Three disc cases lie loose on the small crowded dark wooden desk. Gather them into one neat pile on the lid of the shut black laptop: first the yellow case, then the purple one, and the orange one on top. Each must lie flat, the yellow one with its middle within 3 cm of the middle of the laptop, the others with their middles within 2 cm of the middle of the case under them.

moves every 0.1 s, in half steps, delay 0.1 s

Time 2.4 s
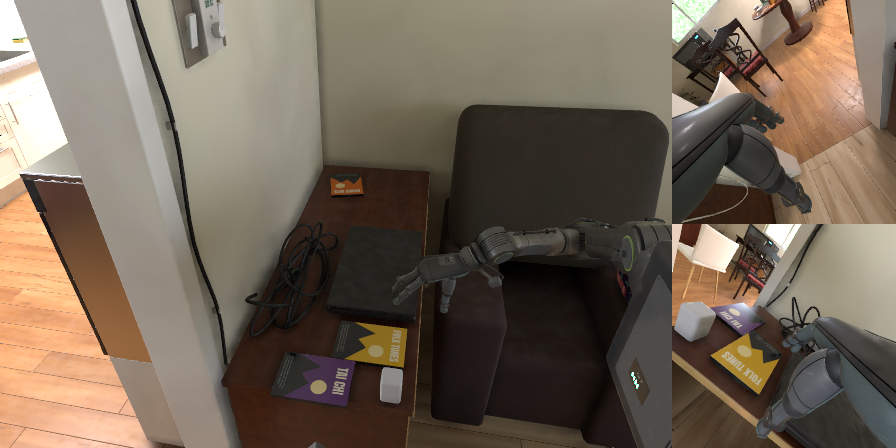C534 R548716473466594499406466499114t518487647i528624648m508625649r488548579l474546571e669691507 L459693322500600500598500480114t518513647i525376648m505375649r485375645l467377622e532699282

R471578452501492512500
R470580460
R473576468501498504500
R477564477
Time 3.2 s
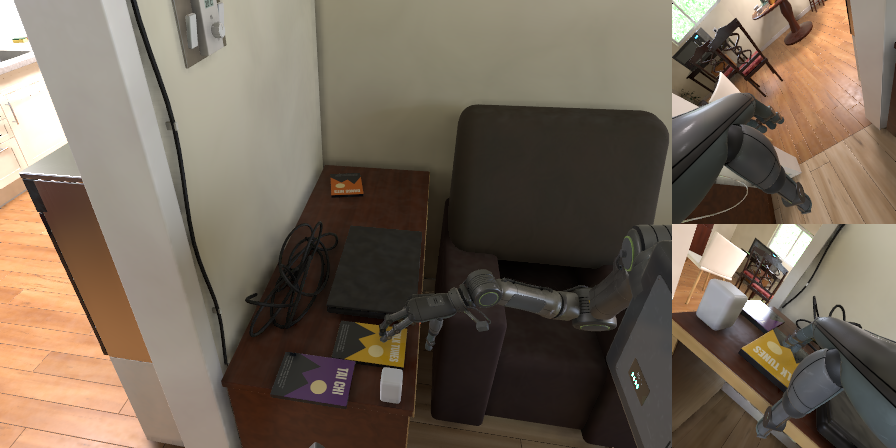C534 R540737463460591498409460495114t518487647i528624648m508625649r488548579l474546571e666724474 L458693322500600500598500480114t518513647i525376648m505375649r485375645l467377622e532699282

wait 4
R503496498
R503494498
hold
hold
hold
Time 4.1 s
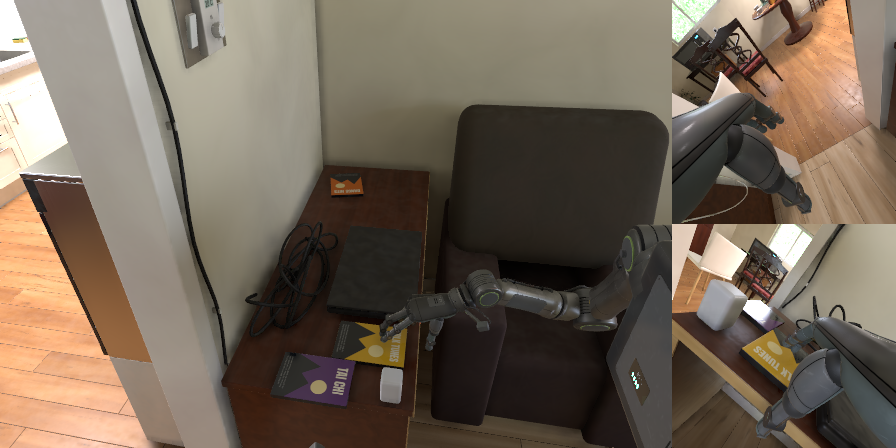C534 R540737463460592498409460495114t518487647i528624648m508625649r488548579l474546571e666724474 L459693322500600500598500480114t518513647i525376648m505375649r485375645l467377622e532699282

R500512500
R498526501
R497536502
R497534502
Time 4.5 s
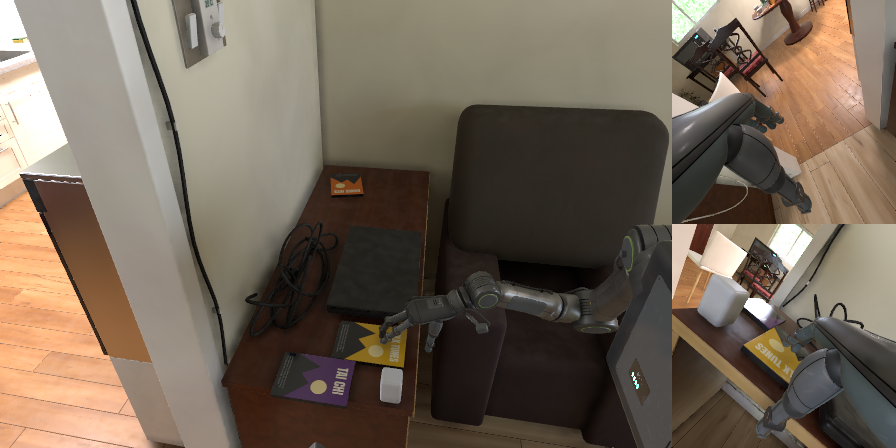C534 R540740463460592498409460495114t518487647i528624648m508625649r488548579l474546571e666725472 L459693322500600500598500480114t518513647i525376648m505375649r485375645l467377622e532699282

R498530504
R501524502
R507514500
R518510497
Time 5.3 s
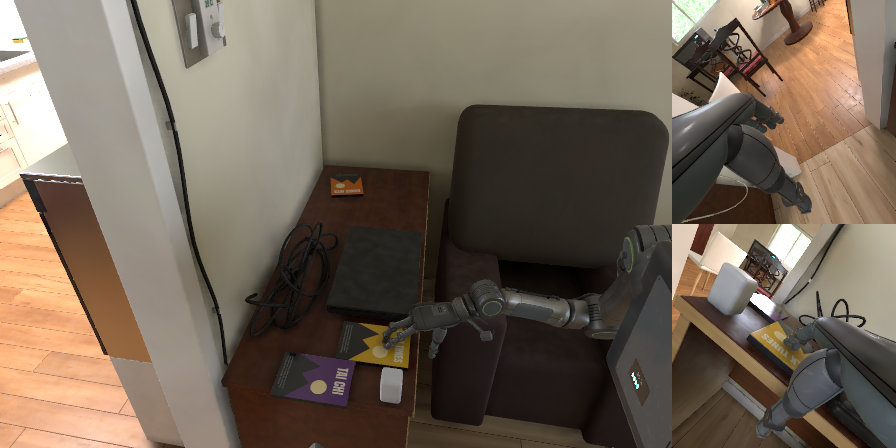C534 R544745463458591498409458495114t518487647i528627647m507629648r488548579l474546571e671726468 L458693322500600500598500480114t518513647i525376648m505375649r485375645l467377622e532699282

R561504490i500494502m500491502
R555506491i500495502m500491502
R544506494i500495502m500491501
R534506496m500490501
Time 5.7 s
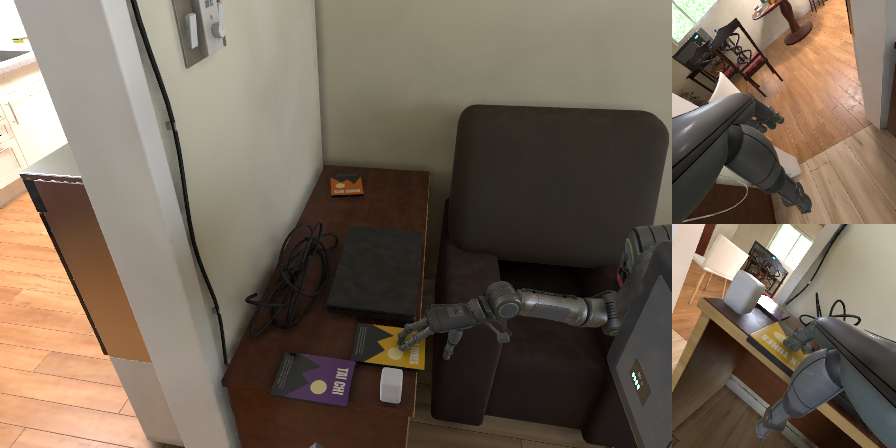C534 R553745461458591498410458495114t518487647i528626648m507628649r488548579l474546571e682723467 L459693321500600500598500480114t518513647i525376648m505375649r485375645l467377622e532699282

R522506497i500495502m500490501
Rm500490501
hold
Rm500490502
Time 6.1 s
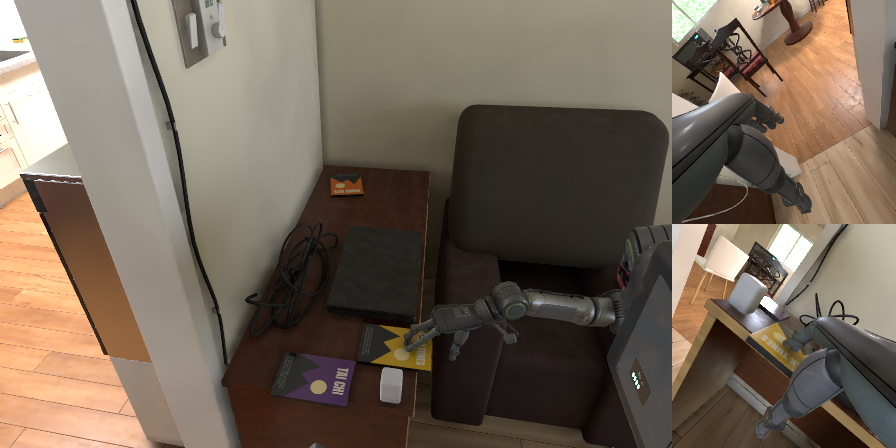C534 R556745460457590498410457495114t518487647i528623649m507625649r488548579l474546571e686721467 L458693321500600500598500480114t518513647i525376648m505375649r485375645l467377622e532699282

hold
R507506503t500502500m500492501
R509496503502498499500t500505501i500495500
R515484504502498503500t500508501i500492500m500490500
R518476505501502512500t500509501i500490500m500488500
R519474506496508519500t500510500i500491499m500489500
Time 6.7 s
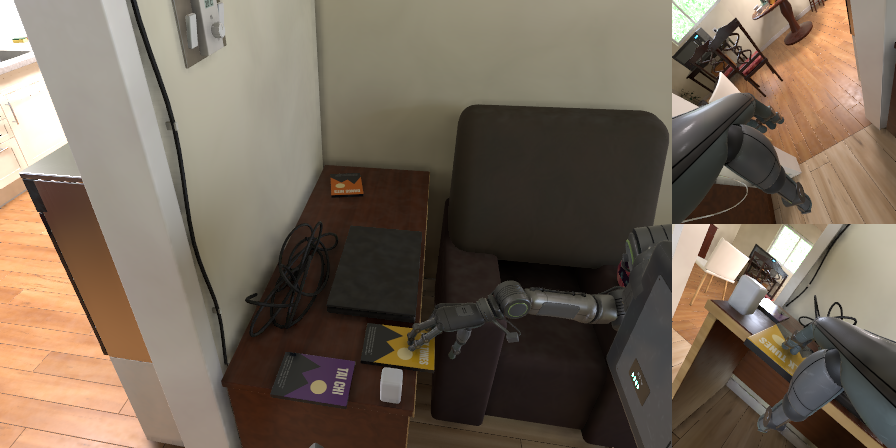C534 R558743461456590498410456494106t518494648i528617650m507617649r488548579l474546571e688720468 L458693322500600500598500480114t518513647i525376648m505375649r485375645l467377622e532699282

R518480509494514526500t500511500i500493499m500489500
R520486511489518530500t500511500i500492500m500489500
R519492514486520532500t500511500i500490500m500489500
R519496514483520536500t500511500i500489500m500489500
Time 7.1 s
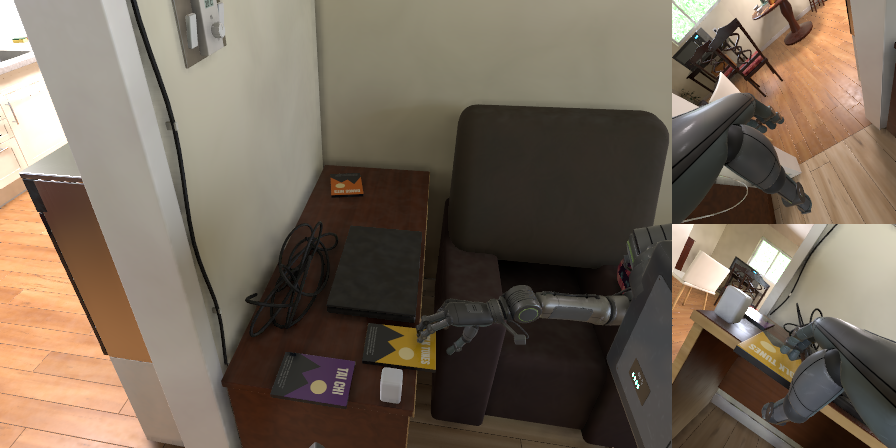C534 R560740462442582498418442503080t518507648i528606649m507603649r488548579l474546571e696718465 L458693322500600500598500480114t518513647i525376648m505375649r485375645l467377622e532699282

R519500514485520537500t500510500i500489500m500489500
R519502514486520539500t500510500i500489500m500489500
R519504514486518539500t500510500i500489500m500489500
R516506513487516541500t500509500i500489500m500495500
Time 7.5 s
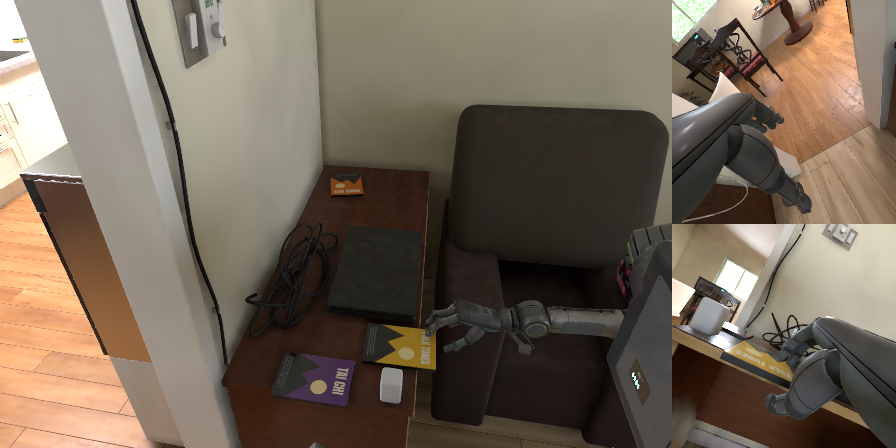C534 R562739465425566499435427519054t518519648i528592649m507589649r488548579l474546571e703718455 L458693322500600500598500480114t518513647i525376648m505375649r485375645l467377622e532699282

R517510515491510543500t500509500i500495500m500495500
R517512517496506544500t500503500i500495500m500496500
R517512517504496544500t500503500
R515510519507490541500t500507498i500495499m500497499r500500499l501500499
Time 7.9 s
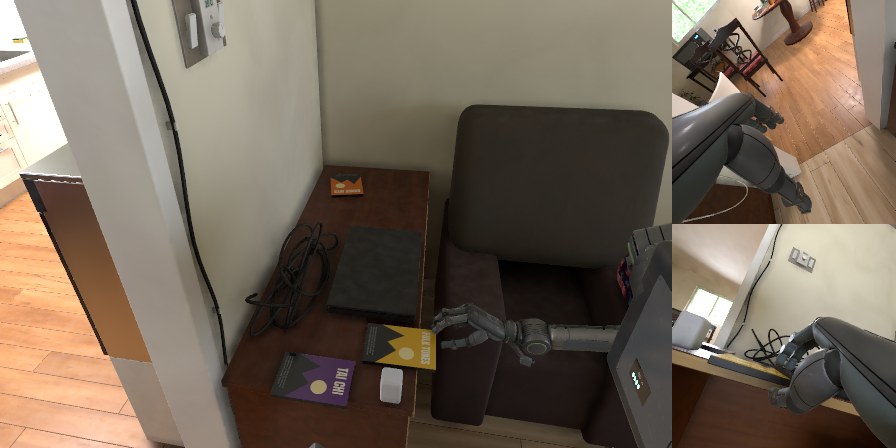C534 R565740468411545501457413525037t518528648i528583649m507582649r488548579l474546571e704721445 L458693322500600500598500480114t518513647i525376648m505375649r485375645l467377622e532699282

R514510520510482539500t500501500i500499500m501500500r500500499l501500500
R512510521512476535500t499500500r500499500
R508510519514470531500t500498501m500501501r500500501
R505508518515468529500
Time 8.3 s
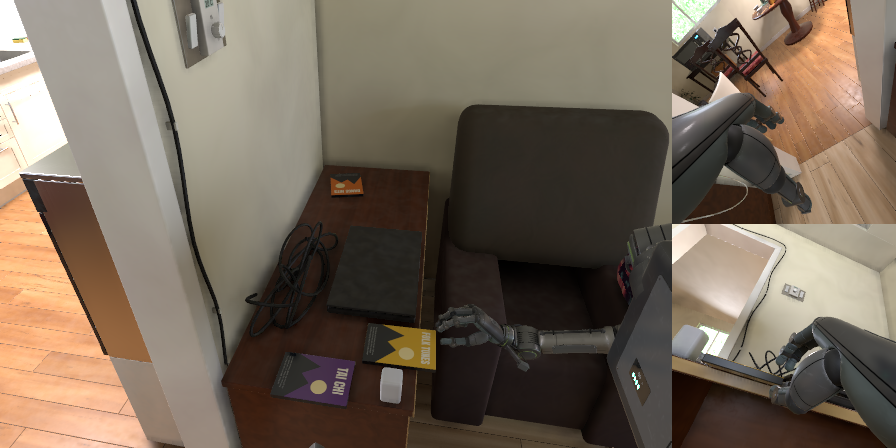C534 R567741471403523493476404516034t518530648i528581649m508582649r488548578l475546571e699723449 L458693322500600500598500480114t518513647i525376648m505375649r485375645l467377622e532699282

R503508518515466526500
R498506518514464524500
R493506515510466522500
R490504510508468519500
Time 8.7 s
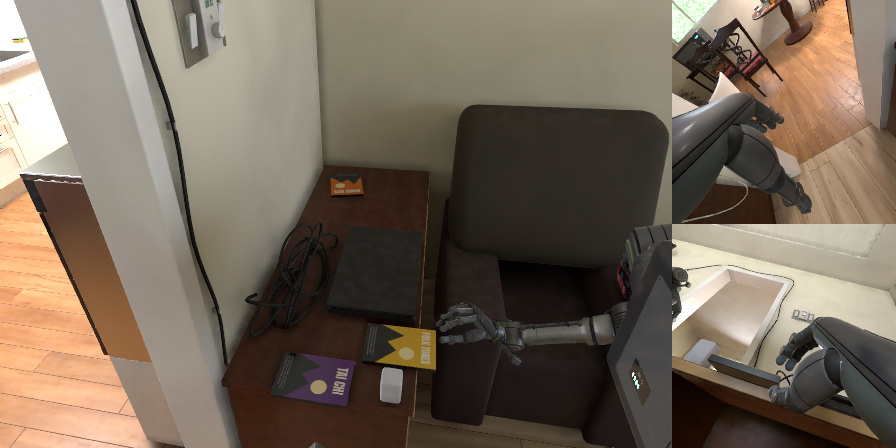C534 R567742474404508472491400502034t518530648i528581649m507582649r488548579l475546571e684725462 L458693322500600500598500480114t518513647i525376648m505375649r485375645l467377622e532699282

R482504503504474517500
R478502496502482513500
R482500495500490507500
R491498494
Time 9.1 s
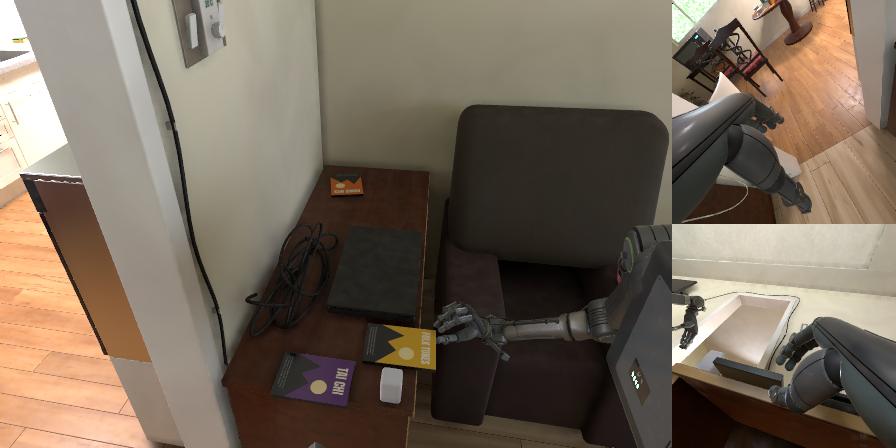C534 R564743474408500461500400500034t518530648i528581649m507582649r488548579l475546571e675726465 L458693322500600500598500480114t518513647i525376648m505375649r485375645l467377622e532699282

hold
hold
hold
R496498498
R491498494
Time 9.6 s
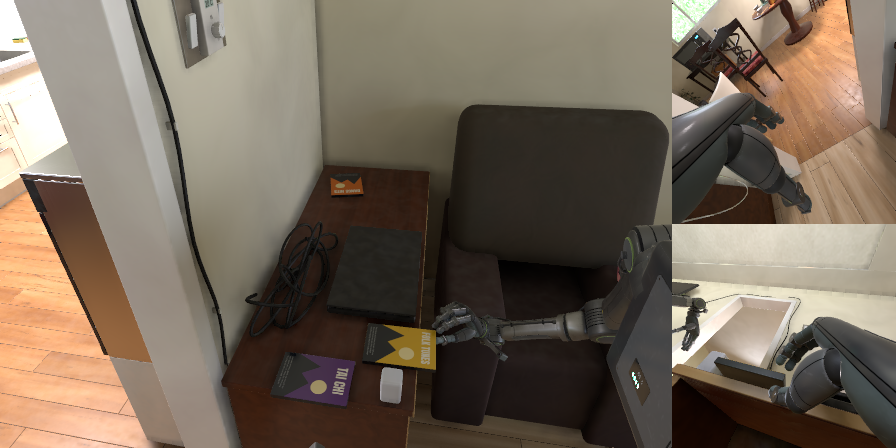C534 R564743473408500460500400500034t518530648i528581649m507582649r488548579l475546571e673727466 L459693322500600500598500480114t518513647i525376648m505375649r485375645l467377622e532699282

R484498491
R479498488500498500500
R480498489
R483500490
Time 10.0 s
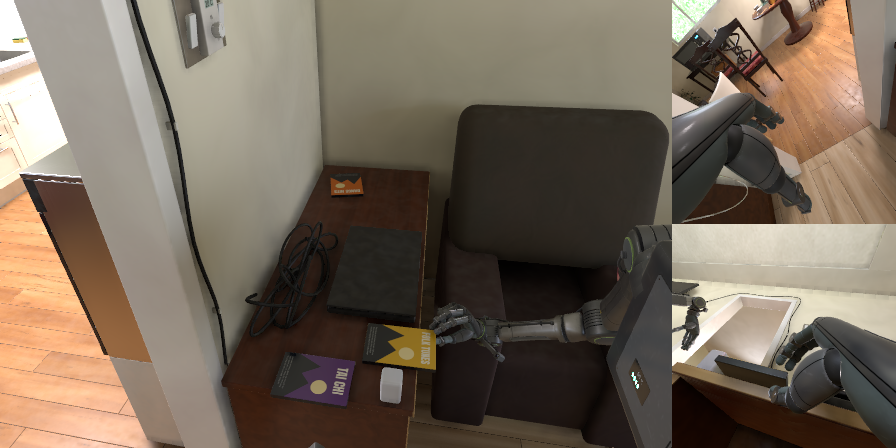C534 R561743472408500460500400500034t518530648i528581649m507582649r488548579l475546571e671728465 L458693322500600500598500480114t518513647i525376648m505375649r485375645l467377622e532699282

hold
hold
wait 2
Rt500505500i500497500m500496500
Rt500506500i500495500m500494500
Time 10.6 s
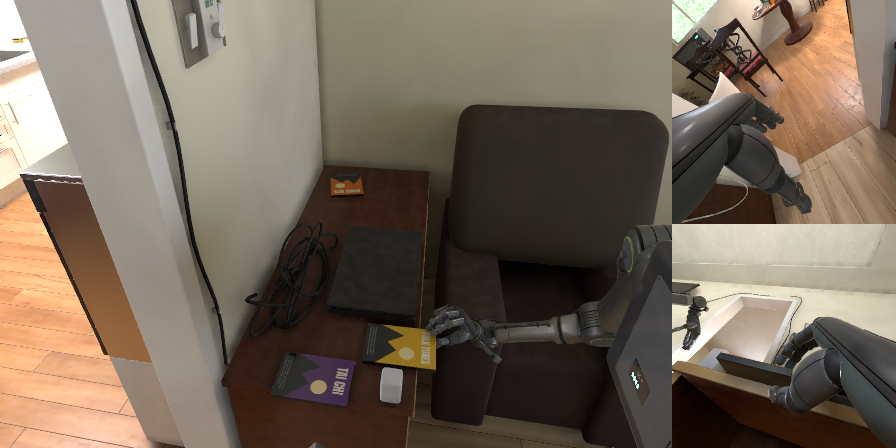C534 R559743471409500459500400500034t518530648i528581649m507582649r488548579l475546571e669728465 L458693322500600500598500480114t518513647i525376648m505375649r485375645l467377622e532699282

Rt500506500m500494500
Rt500505500i500495500m500494500
Rt500505500i500495500m500494500
Rt500505500i500495500m500494500
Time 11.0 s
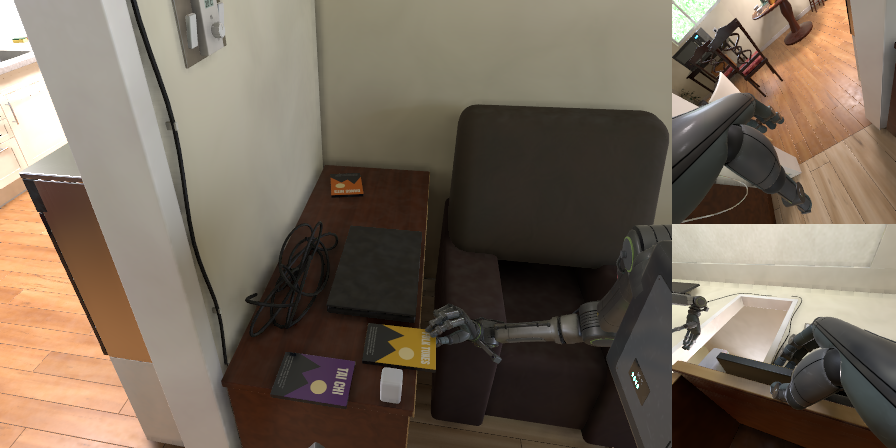C534 R559743471409500459500400500022t518537648i528576649m507575650r488548579l475546571e669728465 L458693322500600500598500480114t518513647i525376648m505375649r485375645l467377622e532699282

Rt500505500i500495500m500499499
Rt500505500i501500500
Rt500505500i500501500
Rt500506498i499495499m500496499r500500499
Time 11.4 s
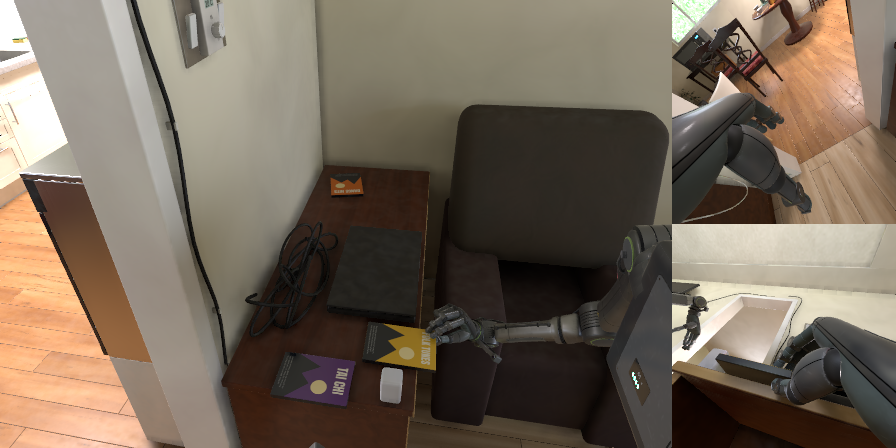C534 R559743471409500459500400500013t518542648i528572650m507573649r488548579l475546571e669728465 L458693322500600500598500480114t518513647i525376648m505375649r485375645l467377622e532699282

Rt501519492i498486495m499487495r500500497l500501498
Rt503532484i497478492m499481491r500500496l500500497
Rt505537481i496478491m499480490l501500497
Rr500500496l501501497
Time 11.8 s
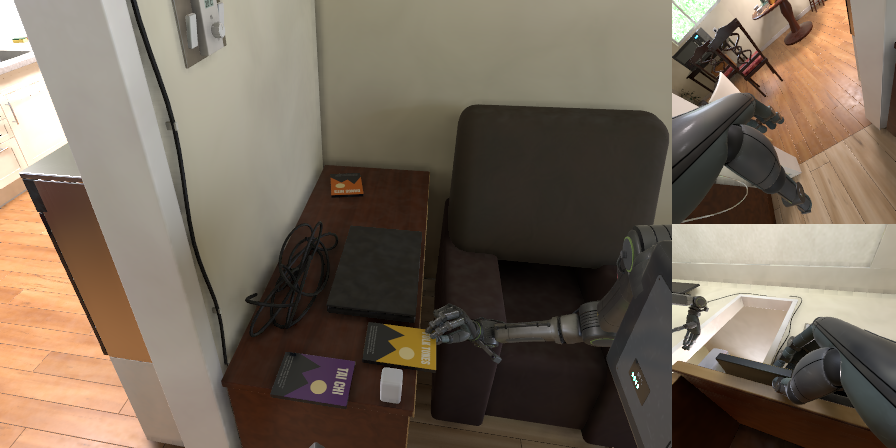C534 R559743471409500459500400500008t518545647i529570649m507571649r488548577l475547569e669728465 L458693322500600500598500480114t518513647i525376648m505375649r485375645l467377622e532699282

R502494499l501501497
R500488500r500500497l501501497
R500478500r500501497l500500497
R499468498
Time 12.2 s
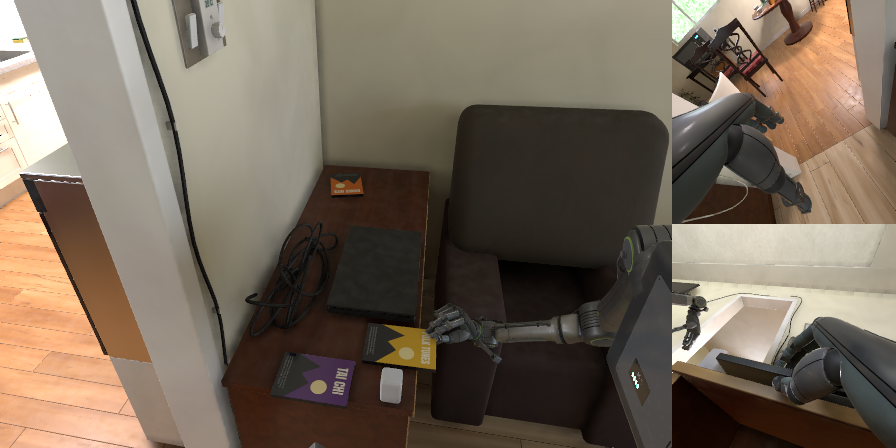C534 R559743471409500459500400500008t518545647i527571649m509571649r488548573l475548566e670728465 L458693322500600500598500480114t518513647i525376648m505375649r485375645l467377622e532699282

R499460498r500501497l500500497
R497454499
R499456498t504535483r500501497l500501498
R499464498
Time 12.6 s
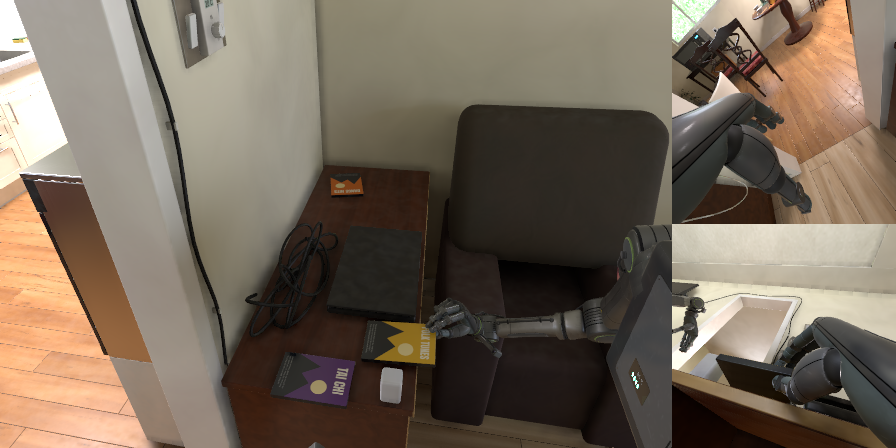C534 R558737471409501459499400500008t519546647i527571649m509571649r489549569l475548562e673727466 L458693322500600500598500480114t518513647i525376648m505375649r485375645l467377622e532699282

R499476498
R500486500r499502499l500501499
hold
hold
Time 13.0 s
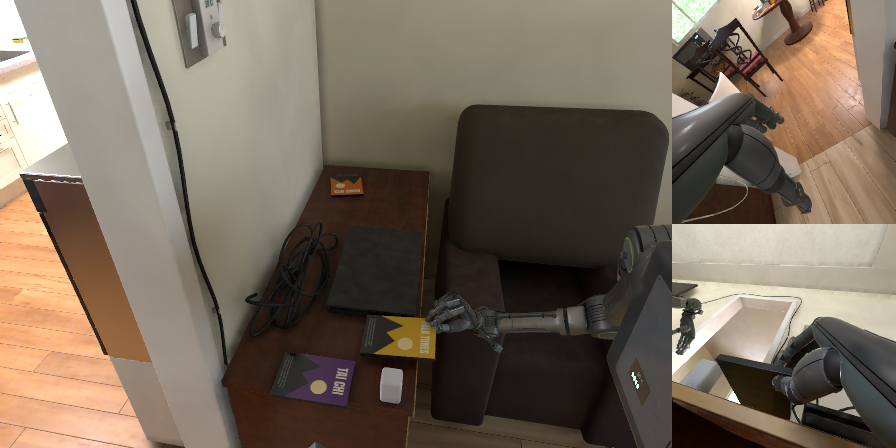C534 R558732471409501459499400500008t519546647i527571649m509571649r488550567l474549561e675725468 L458693322500600500598500480114t518513647i525376648m505375649r485375645l467377622e532699282

hold
R497486509502500503500
R493474525505498504500
R487454548508498504500
R481440567509498503500
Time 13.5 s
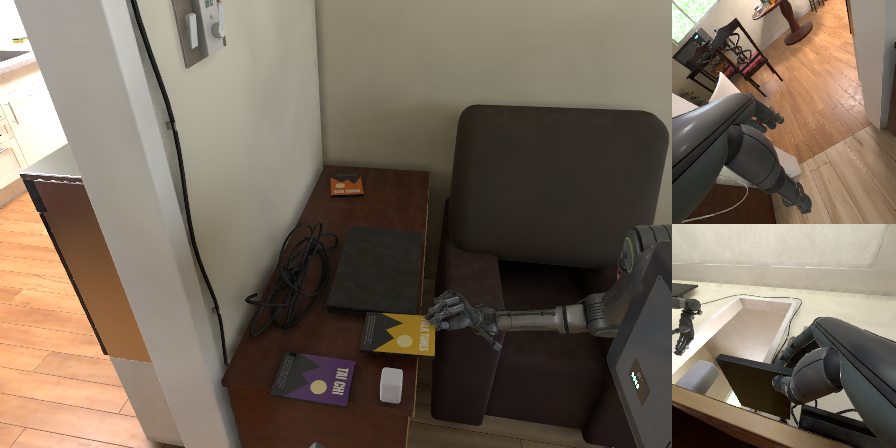C534 R557730473409500459500400499008t519546647i527571649m509571649r488551567l474549561e674724470 L458693322500600500598500480114t518513647i525376648m505375649r485375645l467377622e532699282

R473428584511502502500
R468422595513504501500
R465420600512508499500
R464420603509510496500
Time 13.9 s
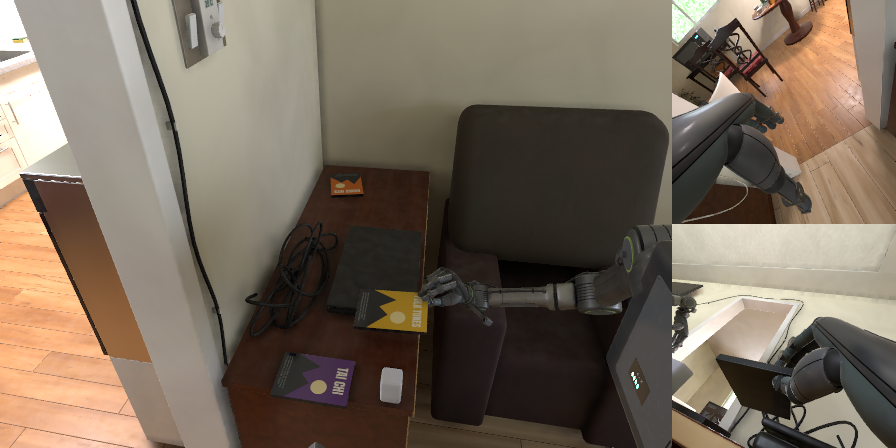C534 R553719487409502459501400492008t519546647i527571649m509571649r488551567l474549561e671716483 L458693322500600500598500480114t518513647i525376648m505375649r485375645l467377622e532699282

R462424604508514494500
R464426605507516493500
R464428605506520491500
R463428608505522489500
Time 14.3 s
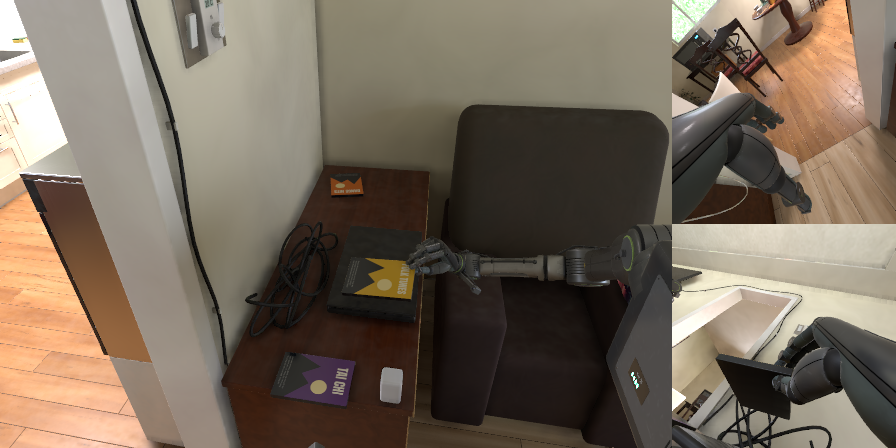C534 R546705508406509466496401486008t519546647i527571649m509571649r488551567l474549561e666701500 L458693322500600500598500480114t518513647i525376648m505375649r485375645l467377622e532699282

R466430609504524488500
R467432610503526486500
R469432609501528487500
R470434611501528487500
